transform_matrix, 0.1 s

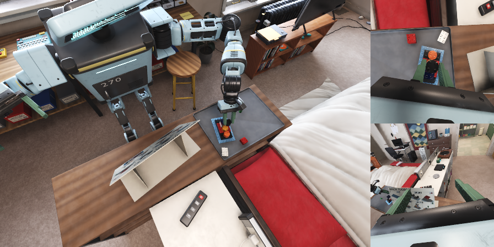R 387 -299 489, 86 39 -34, 42 -91 2, 110. L 501 390 126, 40 -12 -91, -30 -95 0, 30. Base. Camera 775 -24 896, -42 24 -87, 48 88 1
right matrix: 0.302 0.420 0.856 0.387 0.164 -0.907 0.388 -0.299 0.939 0.023 -0.343 0.489; gripper: 0.110
left matrix: 0.868 -0.299 0.397 0.501 -0.273 -0.954 -0.122 0.390 0.415 -0.002 -0.910 0.126; gripper: 0.030
base: 0.000 0.000 0.000

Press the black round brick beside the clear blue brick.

left matrix: 0.873 -0.287 0.395 0.501 -0.259 -0.958 -0.123 0.389 0.414 0.005 -0.910 0.115; gripper: 0.000
